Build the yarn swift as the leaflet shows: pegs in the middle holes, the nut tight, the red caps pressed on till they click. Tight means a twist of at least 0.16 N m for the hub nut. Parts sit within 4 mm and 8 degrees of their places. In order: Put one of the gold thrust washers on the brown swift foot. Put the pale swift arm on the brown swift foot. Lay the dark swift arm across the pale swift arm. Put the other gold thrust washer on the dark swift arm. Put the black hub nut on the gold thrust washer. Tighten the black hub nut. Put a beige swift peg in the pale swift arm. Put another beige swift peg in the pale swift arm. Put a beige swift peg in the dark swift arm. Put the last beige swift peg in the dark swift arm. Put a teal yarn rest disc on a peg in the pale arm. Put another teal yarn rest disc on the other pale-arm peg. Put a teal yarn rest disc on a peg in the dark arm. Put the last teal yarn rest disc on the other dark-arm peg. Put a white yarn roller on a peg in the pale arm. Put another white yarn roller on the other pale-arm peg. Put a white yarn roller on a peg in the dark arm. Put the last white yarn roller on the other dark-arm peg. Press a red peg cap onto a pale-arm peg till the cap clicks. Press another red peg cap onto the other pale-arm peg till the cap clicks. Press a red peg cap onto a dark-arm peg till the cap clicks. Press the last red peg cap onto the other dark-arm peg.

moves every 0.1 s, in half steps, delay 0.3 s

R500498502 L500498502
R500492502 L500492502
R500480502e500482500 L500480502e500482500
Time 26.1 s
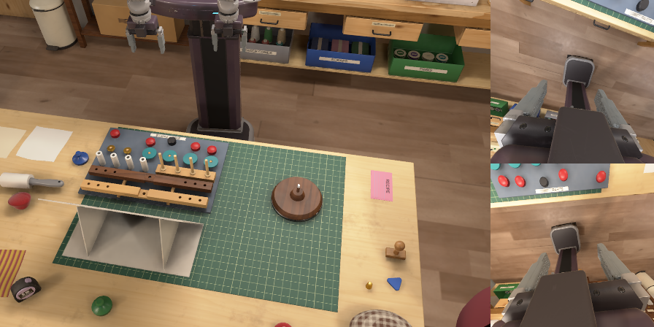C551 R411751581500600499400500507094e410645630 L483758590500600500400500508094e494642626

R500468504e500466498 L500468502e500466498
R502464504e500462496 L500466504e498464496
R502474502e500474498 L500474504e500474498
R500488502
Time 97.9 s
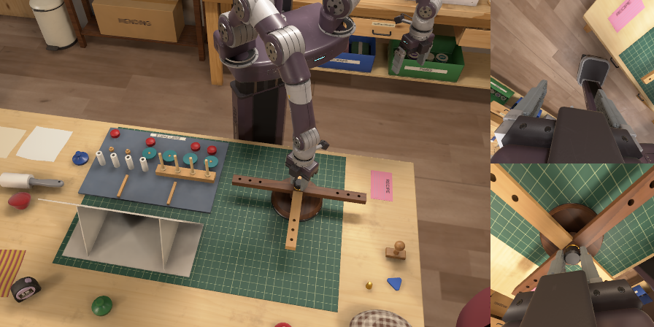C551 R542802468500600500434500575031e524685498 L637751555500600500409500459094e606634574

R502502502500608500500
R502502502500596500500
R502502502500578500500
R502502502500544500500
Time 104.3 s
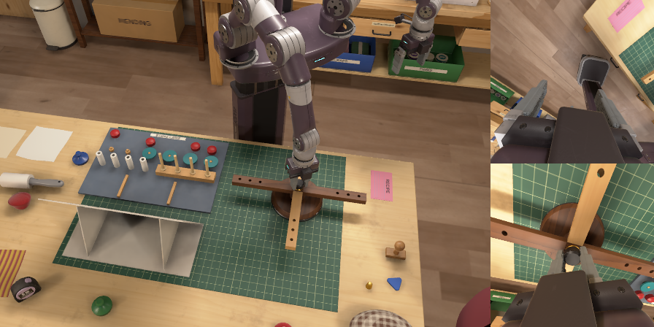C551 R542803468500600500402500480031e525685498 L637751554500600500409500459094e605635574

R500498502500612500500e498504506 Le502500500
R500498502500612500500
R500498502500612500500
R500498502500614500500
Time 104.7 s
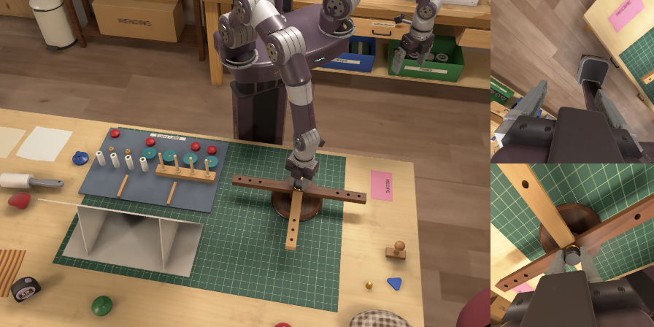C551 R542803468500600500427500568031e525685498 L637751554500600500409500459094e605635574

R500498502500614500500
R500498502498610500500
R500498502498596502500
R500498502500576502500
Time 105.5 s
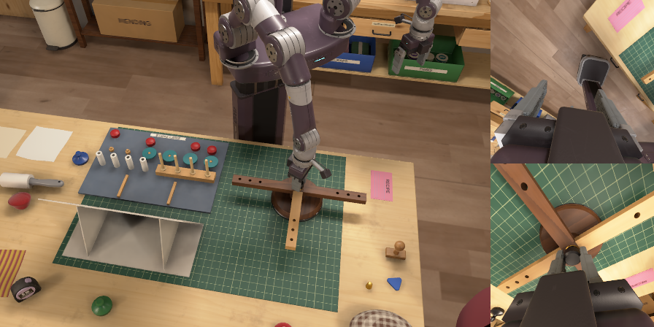C551 R542803468500600500558500581031e525685498 L637751554500600500409500459094e605635574

R500498502500498500511
hold
hold
hold
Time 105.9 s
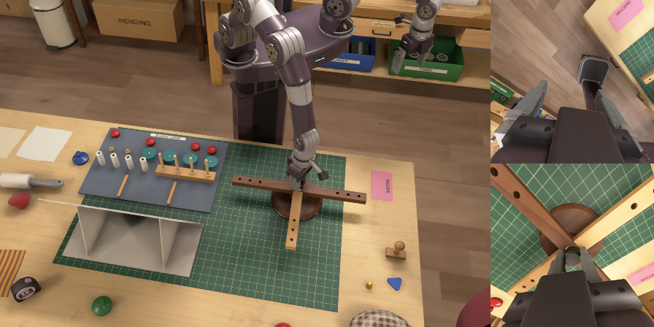C551 R542803468500600500564500577031e525685498 L637751554500600500409500459094e605635574

R498498502500496500500
R498498500500470500500
R498500500500440500500
R498500502500414498500
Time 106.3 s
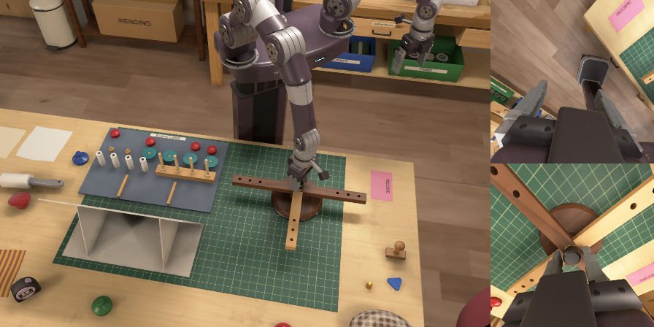C551 R542803468500600500563500577042e525685498 L638751555500600500409500459094e605635574

R498498502500396498500
R498498502500390498500
R498498500500388500500
R498498500500388500500
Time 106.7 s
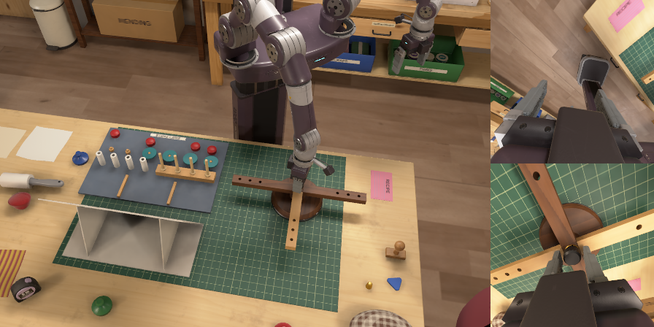C551 R542803468500600500528500596042e525685498 L638751554500600500409500459094e605635574

R498498502502388500500e498504504 Le502500500
R498498502502388500500
R498498502500388498500
R498500502500388498500
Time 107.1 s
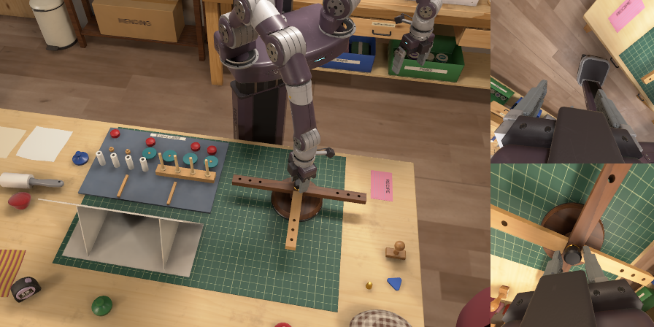C551 R542803468500600500448500585042e525685498 L638751555500600500409500459094e605635574

R498500500502388500500
R498498500502388500500
R498498502500390500500
R498498502500390498500
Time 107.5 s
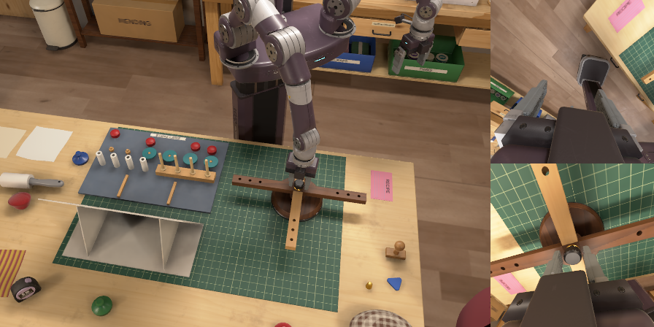C551 R542803468500600500400500507042e525686498 L638751555500600500409500459094e605635574

R498498502500388498500
R498498502500386500500
R498498502500388500500
R500500502500388500500
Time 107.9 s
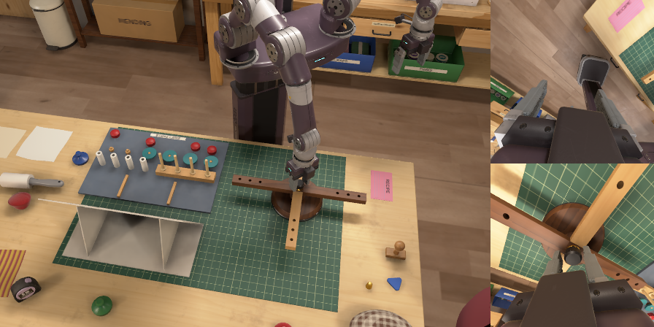C551 R542803468500600500428500431042e525685498 L638751554500600500409500459094e605635574

R500500500500388500500
R498498500500388500500e498504504 Le502500500
R498498502500388498500
R498498502500386498500
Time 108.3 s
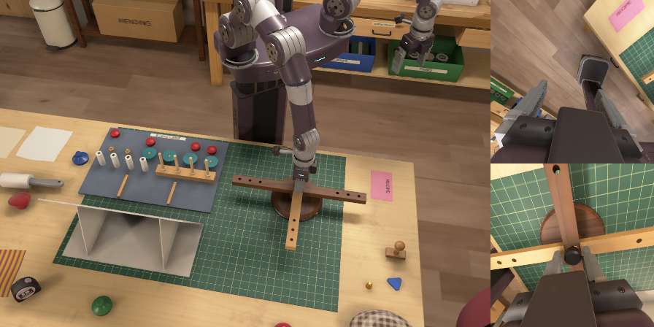C551 R542803468500600500493500400042e525685498 L638751554500600500409500459094e605635574

R498498502500388500500
R498498500500388500500
R498498502500392500500
R498498502500406500500
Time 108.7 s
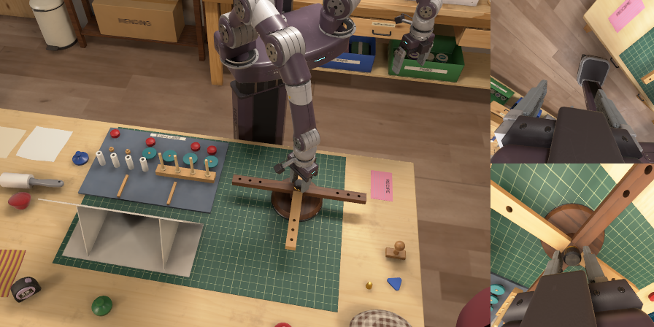C551 R542803468500600500570500429042e525685498 L638751555500600500409500459094e606635574

R498498502500424500460
R498500502500456500460
R498500500500484498466
R500500500500498498500
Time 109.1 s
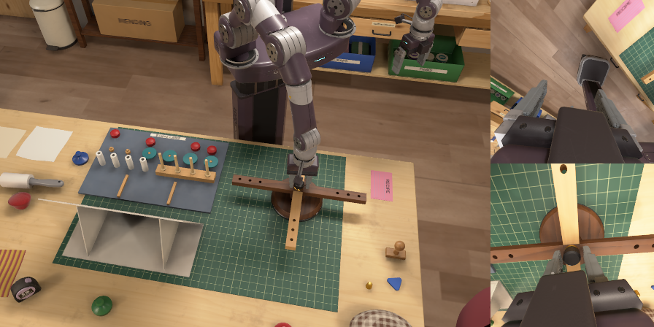C551 R543803468500600500600500500042e525685498 L638751554500600500409500459094e606635574

R500500500500506500500
R500500500500532500500
R500500500500562500500
R500500500498588500500
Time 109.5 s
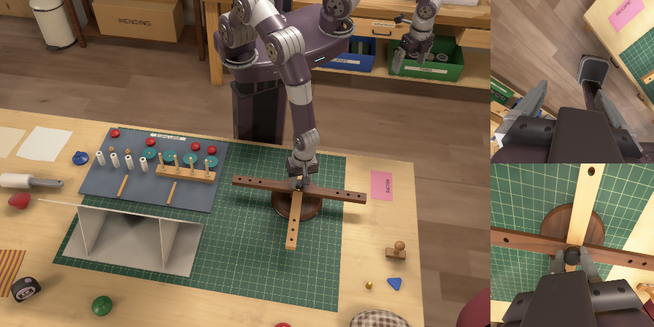C551 R542803468500600500598500520031e525685498 L637751555500600500409500459094e606635574

R500500500498606500500
R500500500500612500500
R500500500500614500500
R500500500498612500500
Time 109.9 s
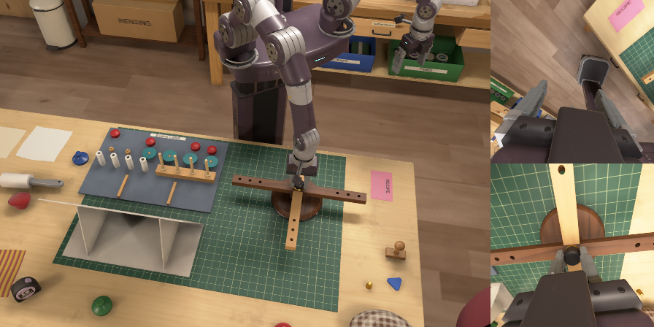C551 R542803468500600500598500479031e525685498 L637751555500600500409500459094e606635574

R498500500500612502500e498504506 Le502500500
R498500500500614502500
R498500502498612500500
R498500502498614500500
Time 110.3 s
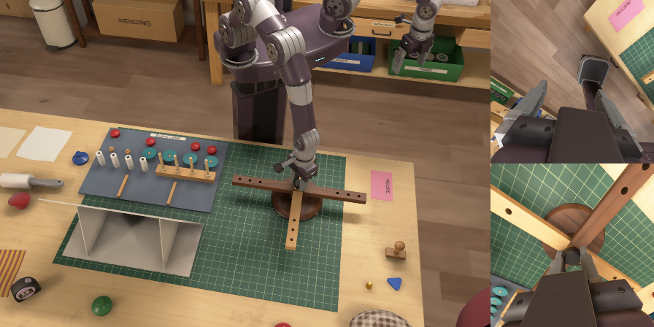C551 R542803468500600500551500414031e525685497 L637751555500600500409500459094e606635574

R498500502500612500500
R498500502500612500500
R498500502500612502500
R498500502500612502500
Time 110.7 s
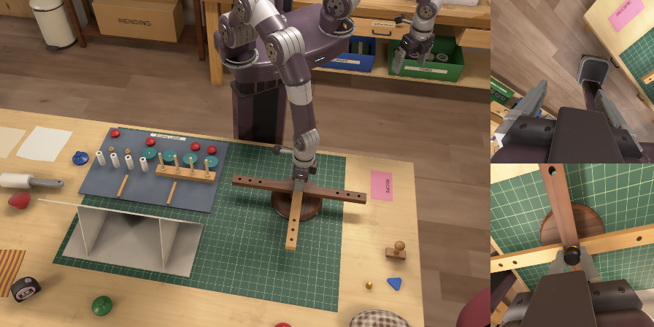C551 R542803468500600500469500405031e525686498 L638751554500600500409500459094e606635574

R500500504498612502500
R500500504498612502500
R500498504500612500500
R500498504500612500500
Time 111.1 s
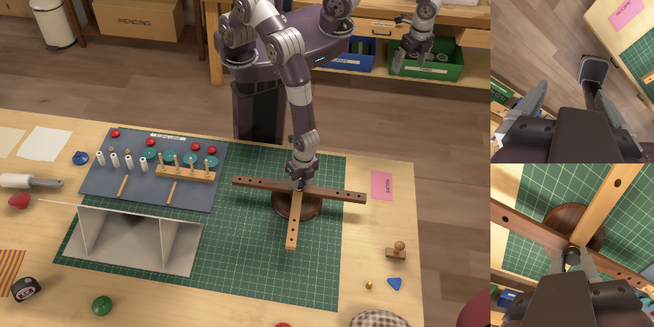C551 R542803468500600500408500460031e525686498 L637751554500600500409500459094e606635574

R500498504500612500500
R500500504500612500500
R502500504500612502500
R502500502500612502500
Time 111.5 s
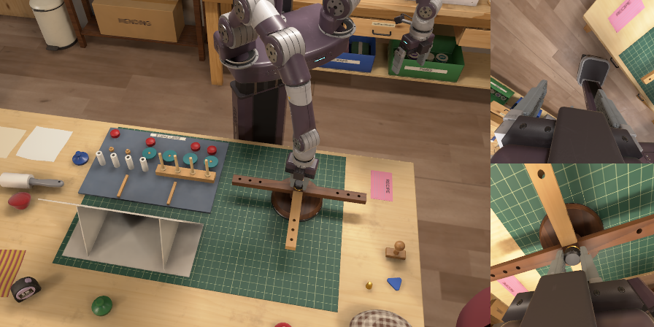C551 R542803468500600500409500542031e525685498 L637751554500600500409500459094e606635574

R502500502500612500500
R502500502500612500500e496504506 Le502500500
R502500502498608500500
R502500502498596500500
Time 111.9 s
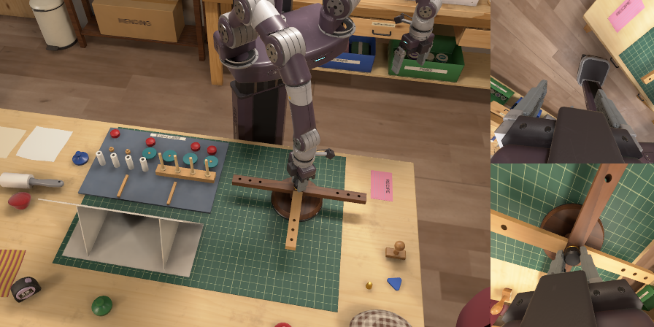C551 R542803468499600500470500596031e525685497 L637751554500600500409500459094e606634574

R502498502498576500500
R502498500498544500500
hold
hold
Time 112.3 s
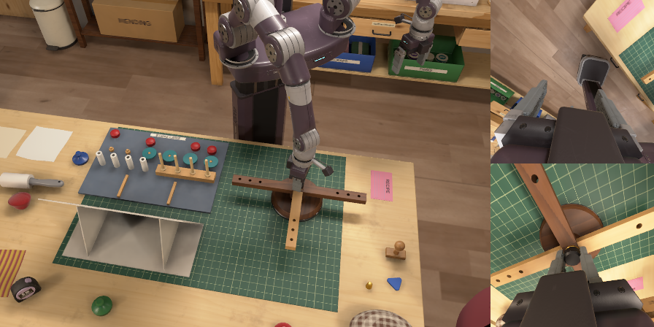C551 R542803468500600500547500588031e525686498 L637751554500600500409500459094e606634574

hold
R502498500500500500511
hold
R502498502498498500500
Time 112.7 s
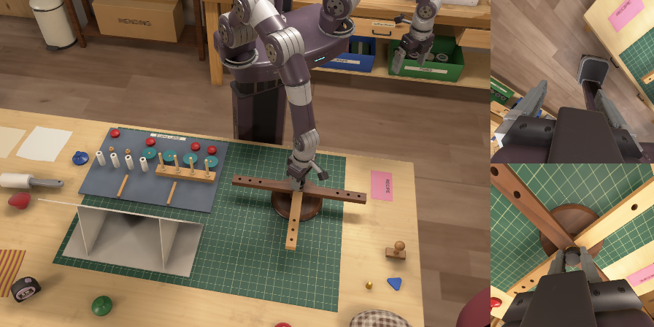C551 R542803468500600500563500577031e524686498 L637751554500600500409500459094e606634574

R498498502
R496498502500494500500
R498500502500470500500
R498500500500440500500
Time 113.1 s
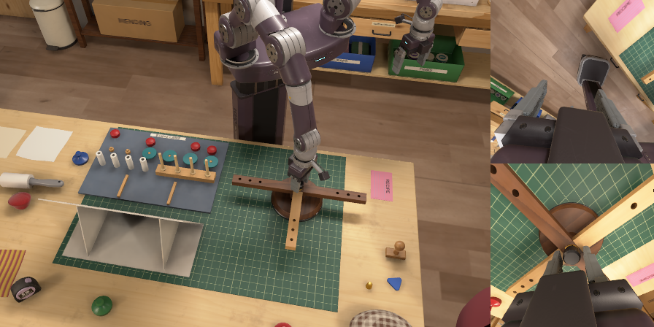C551 R543803468500600500563500577042e525686498 L638751554500600500409500459094e606634574

R498498500500412498500
R498498502500396498500
R498498502500390500500
R498498502500388500500
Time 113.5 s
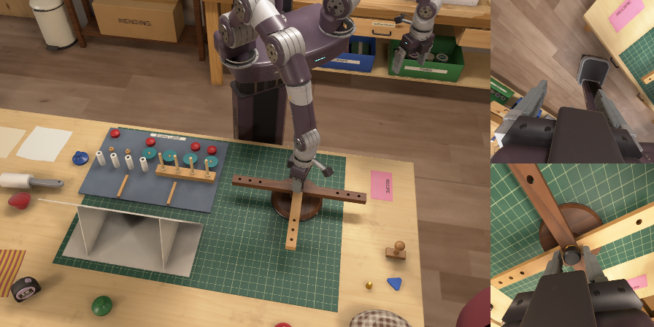C551 R542803468500600500537500593042e525686498 L638751555500600500409500459094e606634574

R498498502502388500500
R498500500502386500500
R498500500502388498500
R498498500500388498500
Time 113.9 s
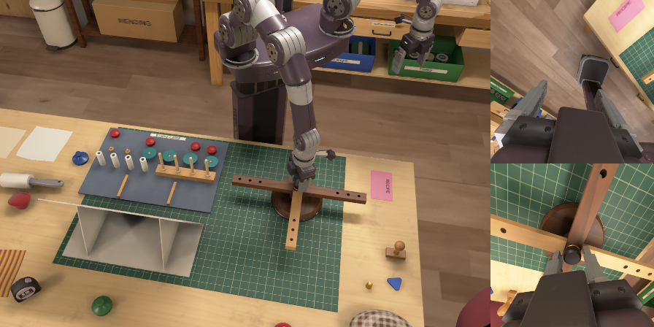C551 R542803468500600500456500590042e525685498 L638751555500600500409500459094e606634574

R498498502500388498500
R500498502500388500500
R498498502500388500500e498504504 Le502500500
R498498502500388500500
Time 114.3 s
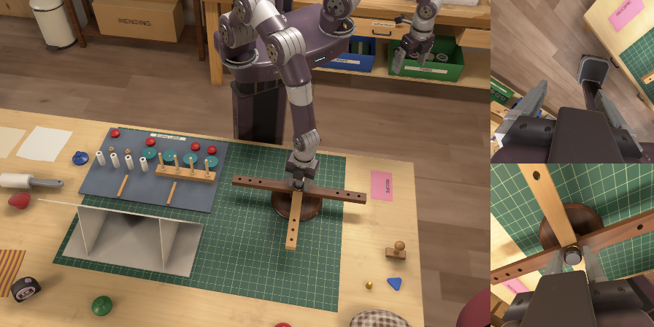C551 R542804468500600500404500527042e525686498 L638751554500600500409500459094e606634574

R498498500502388500500
R498498502502388500500
R498500502500388498500
R498500502500388498500
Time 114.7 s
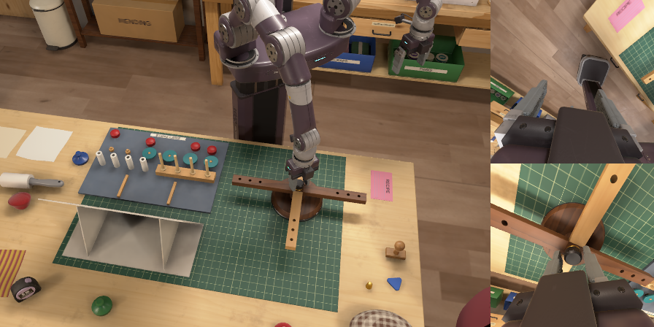C551 R542803468500600500416500446042e525686498 L638751555500600500409500459094e606634574

R498498502500388500500
R498498500500388500500
R498498500500388500500
R498498502500388500500
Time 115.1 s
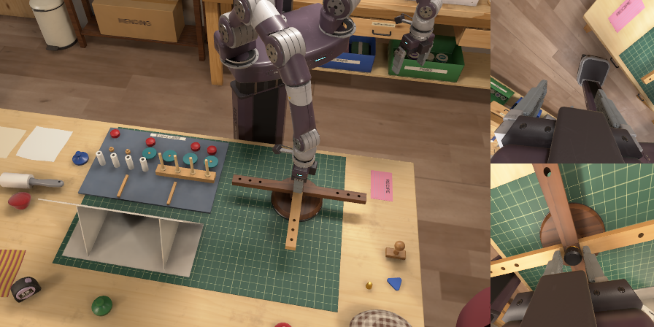C551 R542804468500600500484500401042e525686498 L638751554500600500409500459094e606634574

R500498502500388498500
R498498500500386498500
R498498500500388500500e496504504 Le502500500
R498498502500392500500
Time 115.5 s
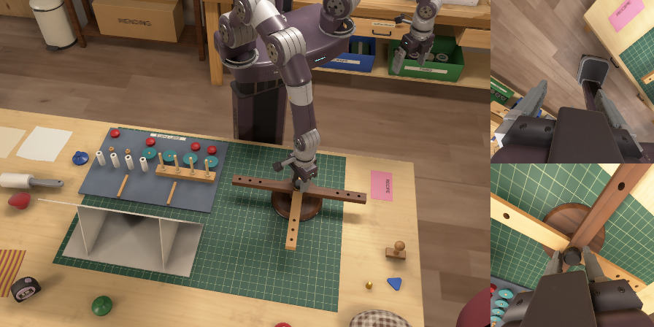C551 R543803468500600500571500429042e525685498 L638751554500600500409500459094e606634574

R498498502500406500500
R498500502500424500460
R498500502500456498460
R498498502500486498460
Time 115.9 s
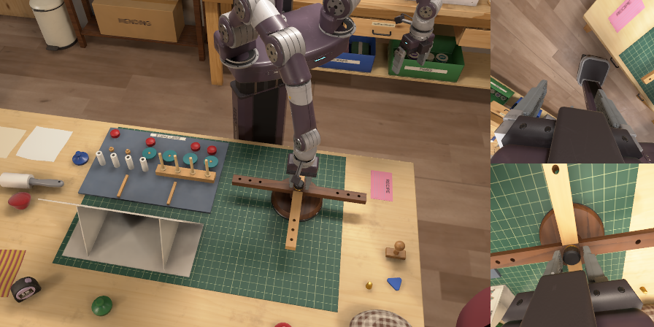C551 R542803468500600500600500493042e525686498 L638751555500600500409500459094e606634574

hold
R500498502500506500500
R500498502500532500500
R500498502500562500500
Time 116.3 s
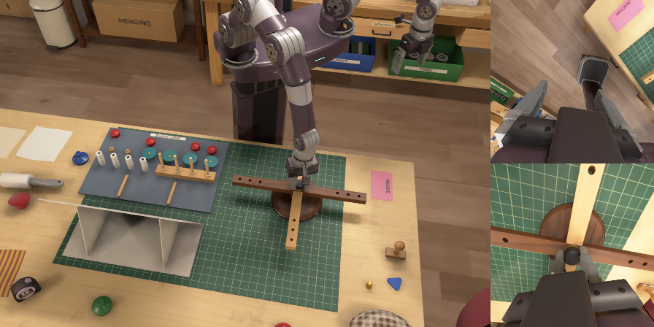C551 R542803468500600500598500520031e525686498 L637751554500600500409500459094e606634574

R500498502500588500500
R500498502500604500500
R500498502500612500500
R500498502500614500500
